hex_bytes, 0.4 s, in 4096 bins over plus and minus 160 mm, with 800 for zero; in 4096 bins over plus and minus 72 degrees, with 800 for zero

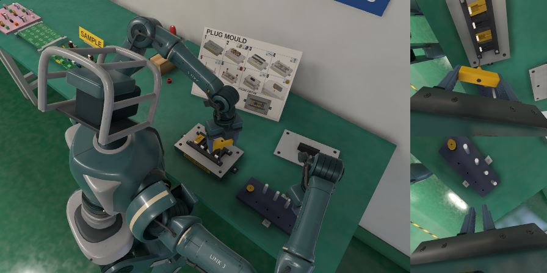R 285 762 341, 0 100 -1, 93 1 36, 16. L 75 788 576, 2 100 -6, 93 1 37, 75. Base. Camera 944, 2 79 61, 100 -2 0

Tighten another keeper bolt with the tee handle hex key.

800800800800800800DAE80280288F7FF80080D66C800800800
